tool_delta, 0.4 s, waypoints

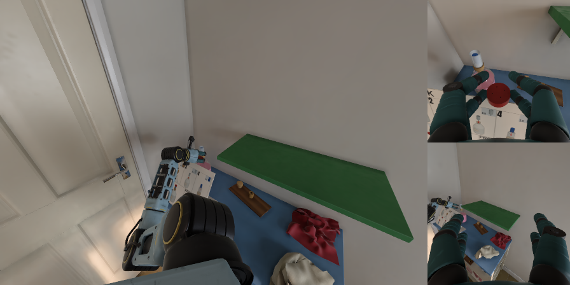R 335 97 -131, 12 10 99, 98 -16 -10, 112, tips 19 -66 131, 19 66 131, -19 66 131, -19 -66 131. L -77 427 650, 40 51 76, 88 0 -47, 31, tips 19 23 131, 19 -23 131, -19 -27 132, -19 26 132. Base. Head 79 28. Camera 762, 0 47 88, 100 0 0

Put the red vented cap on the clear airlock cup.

R500500501 L557442582534514483501t500500500i500500500m500533487r500468487 B500500500
